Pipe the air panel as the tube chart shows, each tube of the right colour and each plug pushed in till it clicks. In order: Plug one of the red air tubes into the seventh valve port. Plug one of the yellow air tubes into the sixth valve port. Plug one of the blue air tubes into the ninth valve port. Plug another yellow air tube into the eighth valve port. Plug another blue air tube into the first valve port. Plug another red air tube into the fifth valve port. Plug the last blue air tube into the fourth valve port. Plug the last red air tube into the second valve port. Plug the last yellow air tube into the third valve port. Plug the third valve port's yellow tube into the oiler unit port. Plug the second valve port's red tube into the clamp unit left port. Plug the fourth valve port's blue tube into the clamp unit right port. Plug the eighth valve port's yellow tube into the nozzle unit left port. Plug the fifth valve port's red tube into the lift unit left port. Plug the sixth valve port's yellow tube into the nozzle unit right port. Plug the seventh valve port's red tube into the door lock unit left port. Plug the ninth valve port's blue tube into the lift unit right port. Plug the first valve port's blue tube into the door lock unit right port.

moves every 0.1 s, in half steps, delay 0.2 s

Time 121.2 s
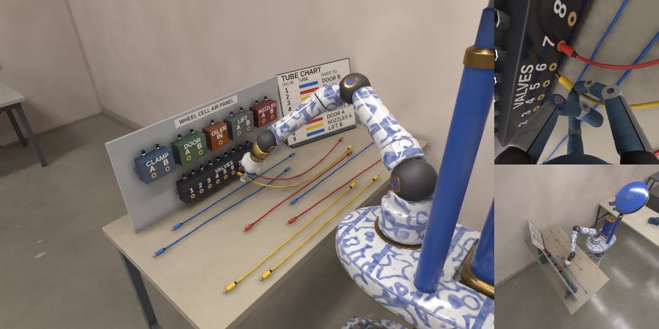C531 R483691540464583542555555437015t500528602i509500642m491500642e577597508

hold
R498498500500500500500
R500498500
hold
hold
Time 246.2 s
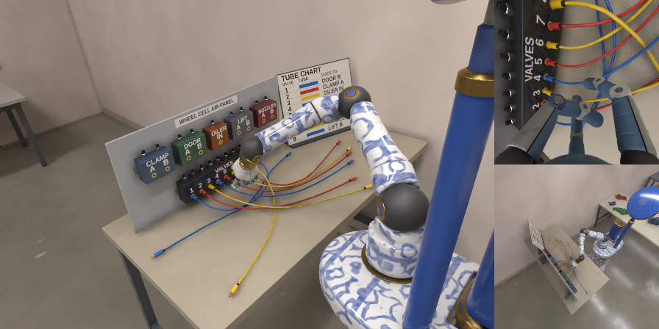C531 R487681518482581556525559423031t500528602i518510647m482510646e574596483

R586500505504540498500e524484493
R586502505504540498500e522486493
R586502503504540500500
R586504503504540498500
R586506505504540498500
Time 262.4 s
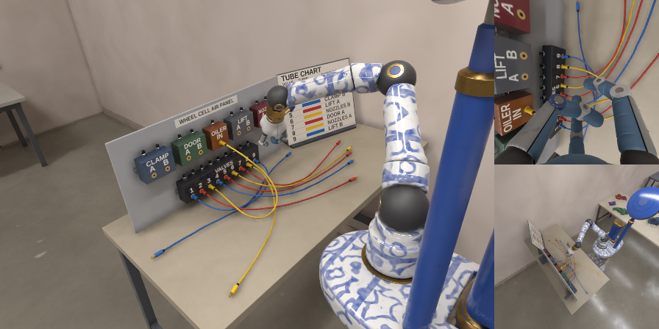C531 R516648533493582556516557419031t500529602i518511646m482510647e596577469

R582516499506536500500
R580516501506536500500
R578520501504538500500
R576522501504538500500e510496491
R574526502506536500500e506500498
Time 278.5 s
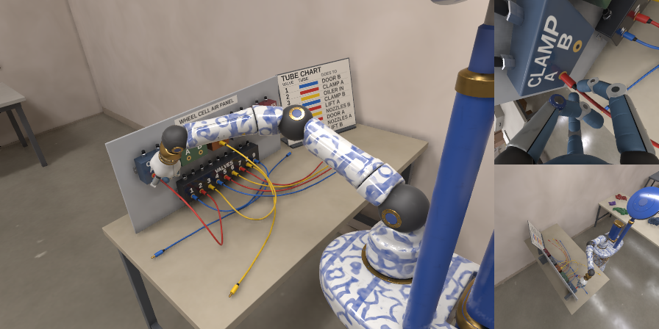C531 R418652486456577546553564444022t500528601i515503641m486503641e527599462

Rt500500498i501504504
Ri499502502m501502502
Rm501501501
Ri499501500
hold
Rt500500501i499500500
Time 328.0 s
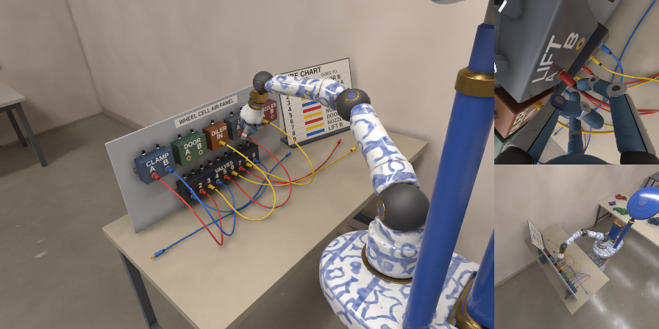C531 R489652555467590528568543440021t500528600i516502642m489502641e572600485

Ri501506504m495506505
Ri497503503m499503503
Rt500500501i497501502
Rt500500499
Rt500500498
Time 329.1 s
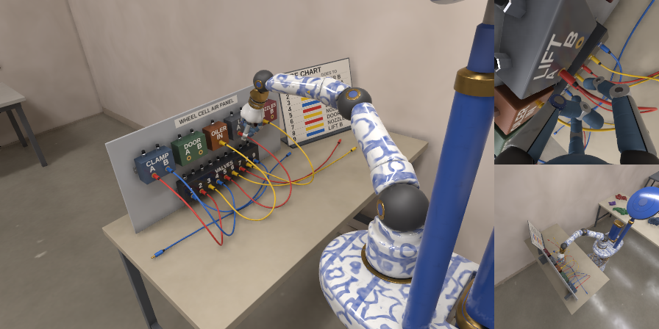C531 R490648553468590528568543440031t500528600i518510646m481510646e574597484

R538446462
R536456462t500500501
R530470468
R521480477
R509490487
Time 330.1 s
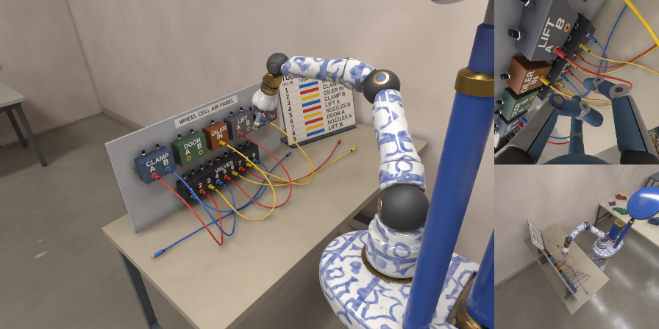C531 R501634542467590528568543440031t500528603i518510646m482510646e588586478

B515483500
B524473500
B529468500
B528468500
B523474500
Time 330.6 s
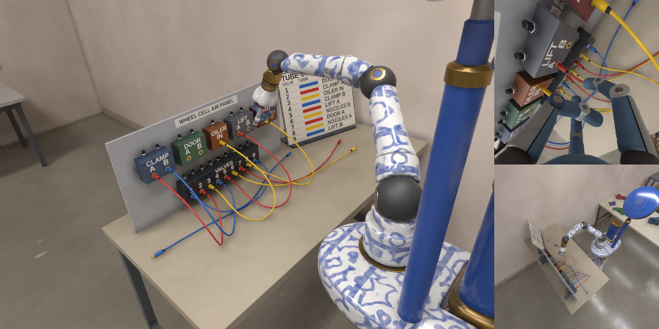C531 R502635556467590528568543440031t500528603i518510646m482510646e589586491

B513485500
hold
hold
hold
hold
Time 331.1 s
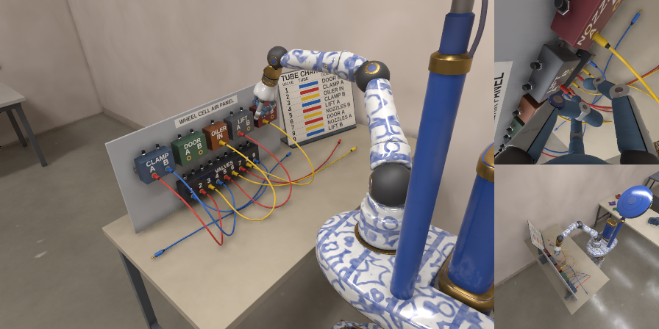C531 R502634565467590528568543440031t500528603i518510646m482510646e589586501

hold
hold
hold
hold
R520506505502510500500
R545512511504520502500
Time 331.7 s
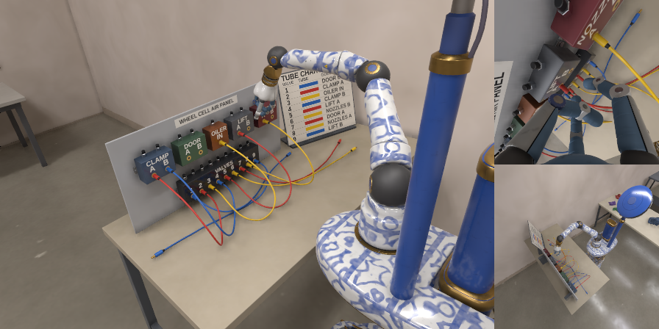C531 R502634566467590528568543440031t500528603i518510646m482510646e589586501

R565516516506528504500
R575518520506534504500
R579520521506536502500
R579522521506536502500
R579522521506536504500
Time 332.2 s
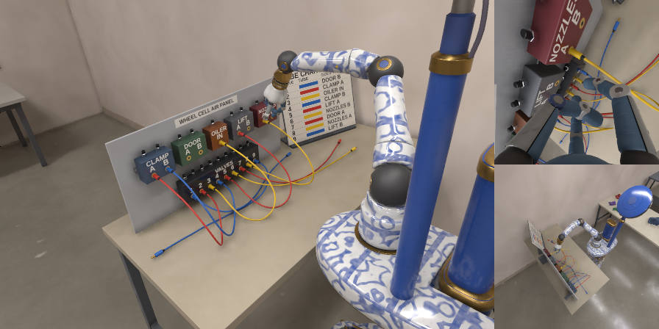C531 R517638570473588539551548428031t500528603i518510646m482510646e600580495

R581522521508538504500
R579524521508538502500
R575528520506536502500
R573532520506538500500e503488486
R575534520508538500500
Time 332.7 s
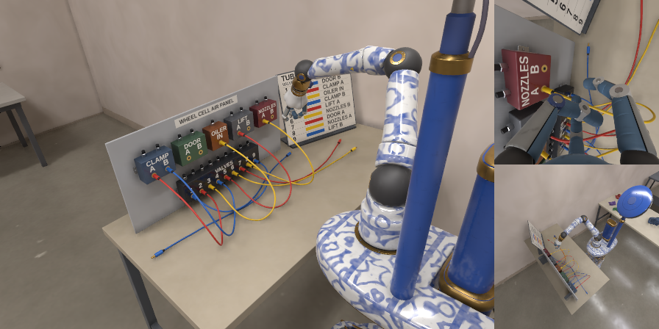C531 R539645576486584552523554419031t500528603i518510646m482510646e605574487

R571538520508536500500
R569542520508538500500
R565546518508538498500
R563548518508538498500
R561554518508538498500
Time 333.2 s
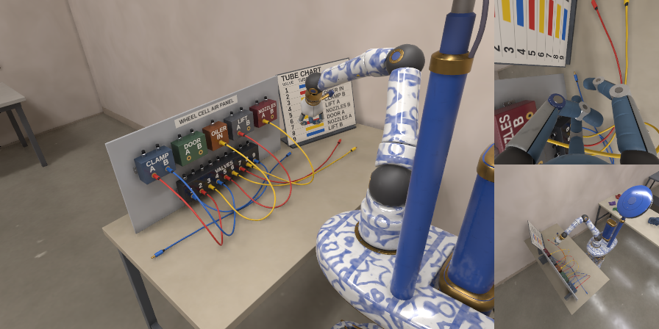C531 R558654581503581559497559419031t500528603i518510646m482510646e604572486

R559558517508538496500e490528533
R557558517508536496500
R557560519508536496500
R557560519506538496500
R557562517506538496500
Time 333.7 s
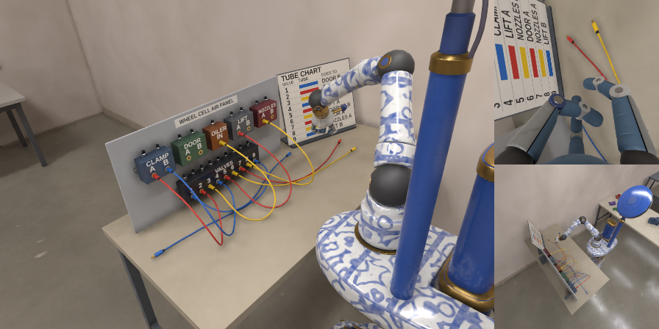C531 R575668586526576560472565429031t500528603i518510646m482510646e601578493

R557562517508538496500
R557562519508536496500
R558564525506530498500
R556564531506524498500e504568536
R546552527504514498500
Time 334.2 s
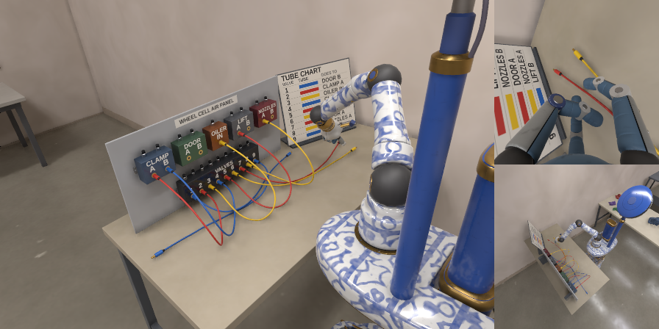C531 R592685591548571551453570447031t500528603i518510646m482510646e598591503

R529538520
R515518511
R504506504
hold
hold
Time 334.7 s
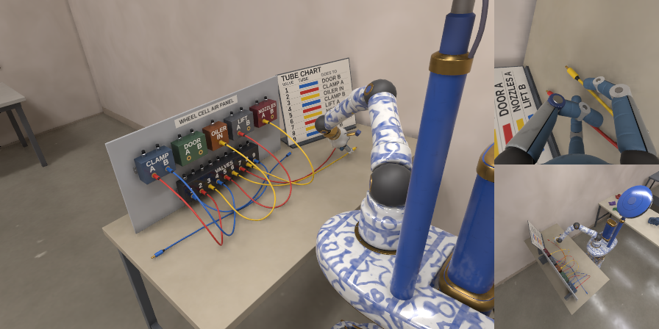C531 R602697597554569547448572454031t500528603i518510646m482510646e599603509

hold
R511512509
R519526519
R521528521500498500500
R519522517
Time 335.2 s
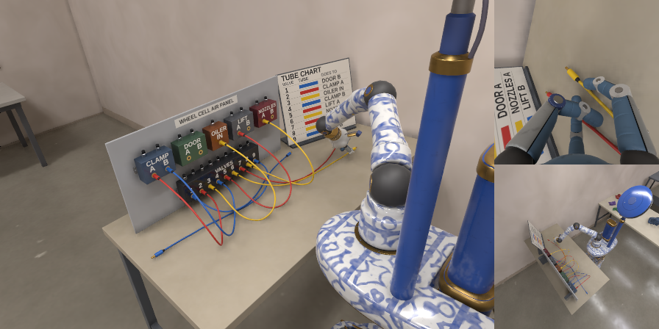C531 R604700599554570547448572454031t500528603i518510646m482510646e600606510

R517518513
R513516511
R506510508i500501500
Ri500504501m500502501
Ri501507502m499505503
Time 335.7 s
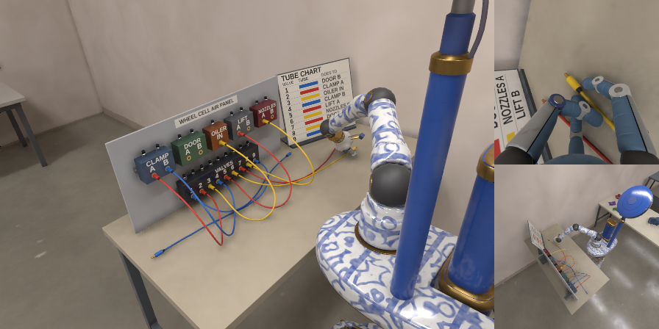C531 R608704602554569548449572453029t500528603i518508646m482508646e601611512

Ri501510503m498507504
Ri490501501m510499501
Ri483495493m517494492
hold
Ri494499496m508497494
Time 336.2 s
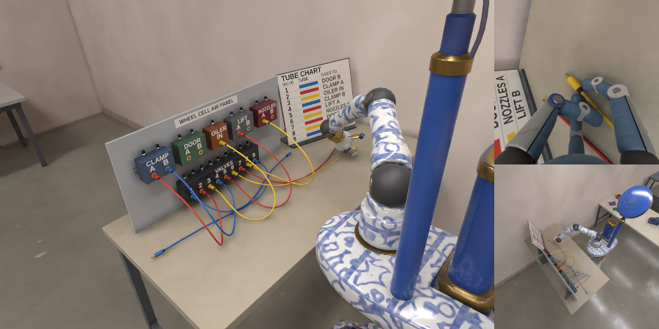C531 R608704602554569548449572453019t500528603i511506646m490506646e601611512

Ri495503498m509499495
Rm510499495
Rt500500498i493502498m511498495
hold
hold
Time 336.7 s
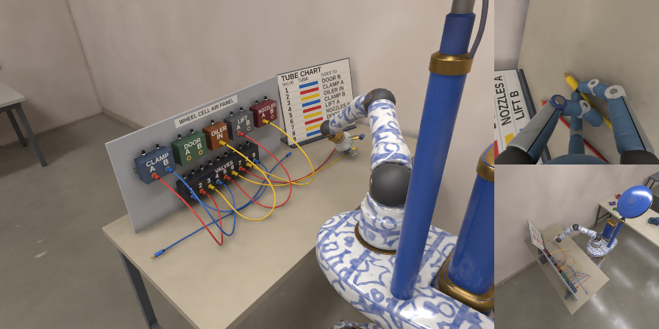C531 R608704602554569548449572453018t500528602i510505644m491505644e601611512

hold
Ri485493491m515492490
hold
Rt500500501
Rt500500502i486498493m514497492
Rm514499492
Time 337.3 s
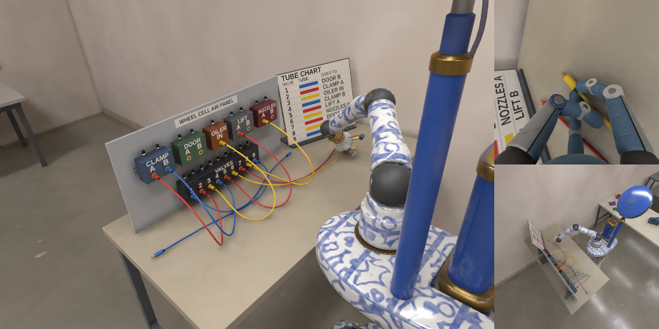C531 R608705602554569548449572453015t500528601i510501643m491500643e601611512

Ri487500494
hold
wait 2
R496472494
R489446481500498502500
R475448449496490504500
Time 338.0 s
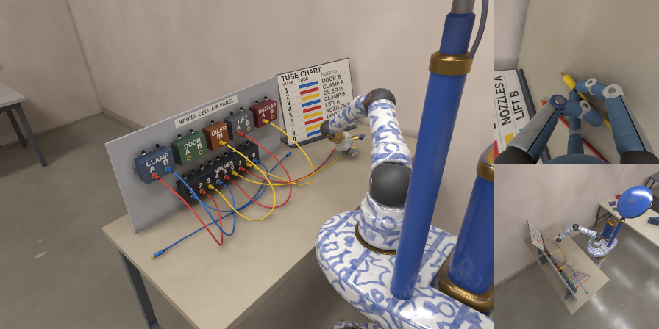C531 R608704602554569548449572453015t500528603i510501643m491500643e601611512

R465464422490482507500
R460476406488480507500e525424452
R458482400487478509500
R456486398487478509500
R456488398485478509500
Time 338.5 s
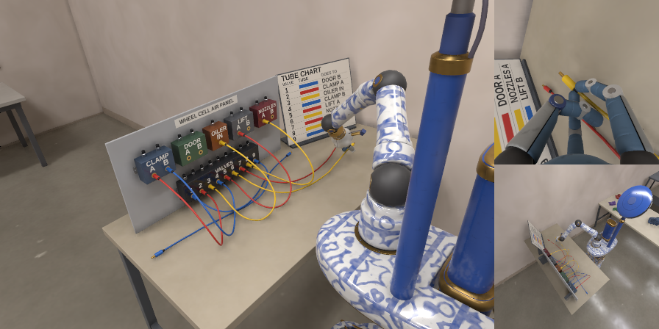C531 R601694587545574550451568445015t500528603i510501643m491500643e605593503

R454488399484478507500
R454488401482476507500e505448450
R450488403482474507500e503454452
R448488405480474507500e497456452
R442488405480472505500e489458453
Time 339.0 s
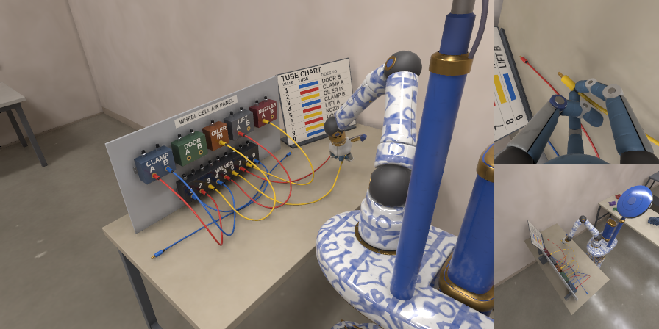C531 R588690560529582549460557428015t500528603i510501643m491500643e606577489

R440490407478470505500e485462455
R439490409476468503500e486468459
R437490412476468503500e488474465
R435490414476468503500e492480470
R435490418476468503500e497488480
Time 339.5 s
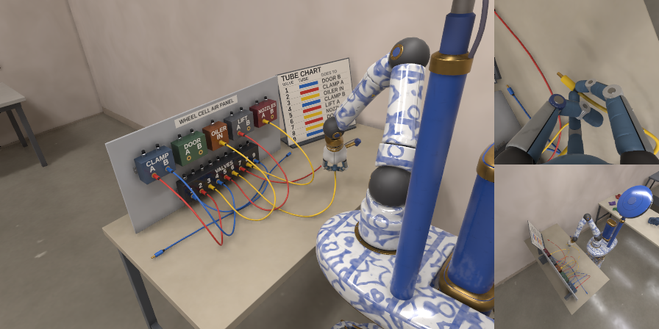C531 R573687535513591539480542411015t500528603i510501643m491500643e603566477

R435488422476468501500e503494488
R433486426476466501500e508500496
R436478438480464503500e516506501
R439468454482462505500
R447454477488462505500
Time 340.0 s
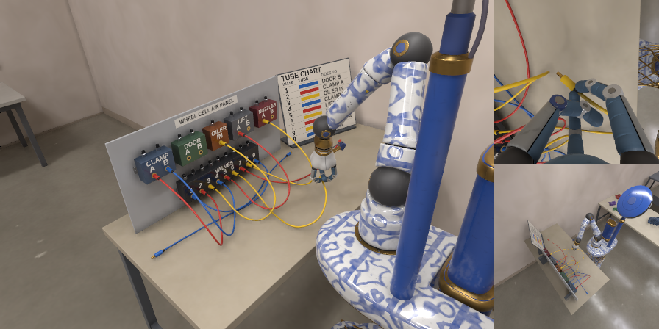C531 R553683511502598522510521403015t500528603i510501643m491500643e602562471

R452444501492462504500
R461432526498462506500
R471422550504464508500
R480418565509466510500
R484422575511470509500
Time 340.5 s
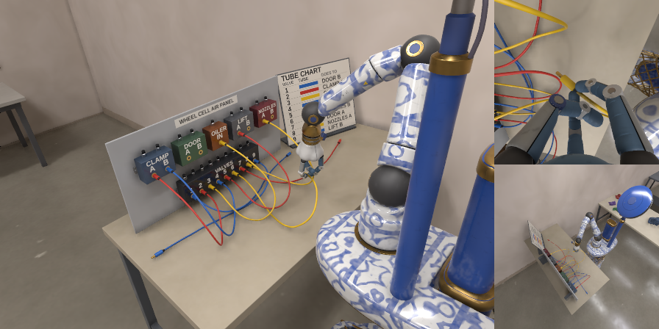C531 R541668511492599515542517411015t500528603i510501643m491500643e611566472

R489426581513474509500
R489430587515476509500
R490442593517478509500
R490458601517484511500
R490476607515490513500
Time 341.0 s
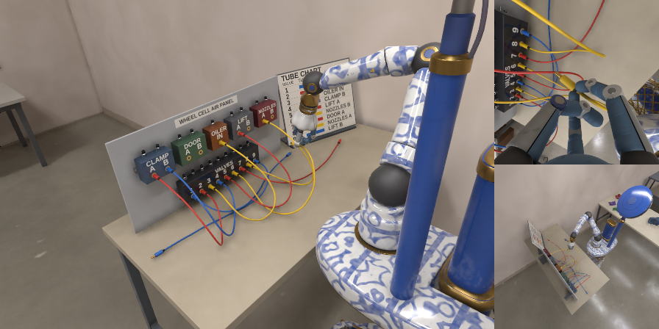C531 R537648532480595522561530427015t500528603i510501643m491500643e619573478

R490492609515494513500
R491502611515498513500
R493506611517500513500
R492508607517500513500
R492508599515500513500
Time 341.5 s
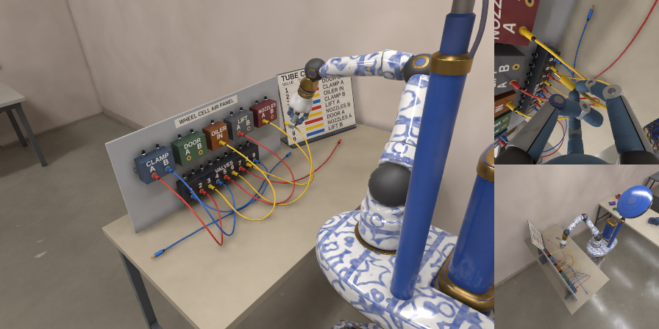C531 R534645561468589532562545436015t500528603i510501643m491500643e617584491

R495508578511502509500
R497506554508502508500
R498502528
hold
R500500502
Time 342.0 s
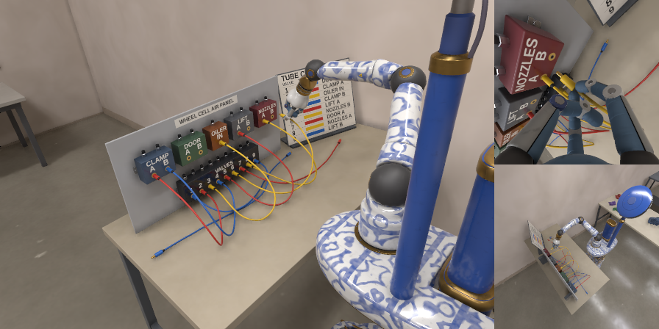C531 R532647581461583539558555440015t500528603i510501643m491500643e615592499

hold
hold
hold
R491512511498498496500
R481526521494498492500
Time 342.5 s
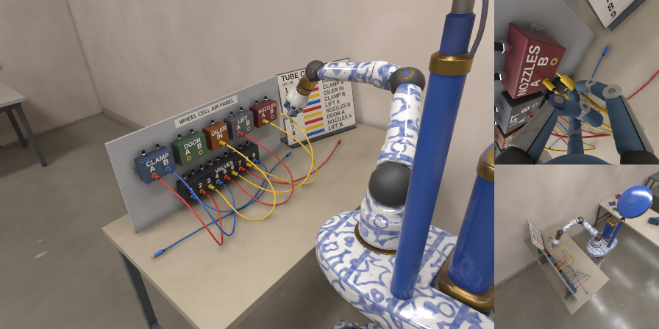C531 R532647582461583540557556440015t500528603i510501643m491500643e615592499

R473526526492498492500
R477516523
R487506513
R496502504
hold
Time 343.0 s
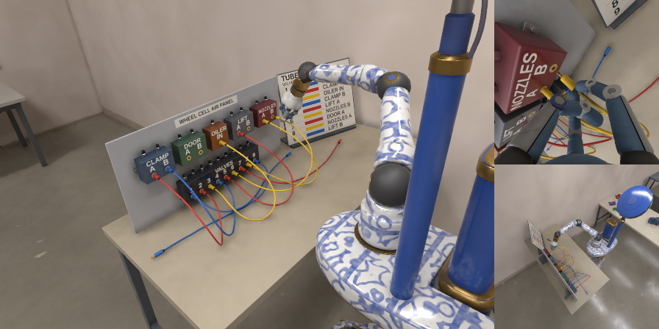C531 R527652587464586535561551439015t500528603i510501643m491500643e606597505

hold
hold
hold
hold
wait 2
R498500500500498500500
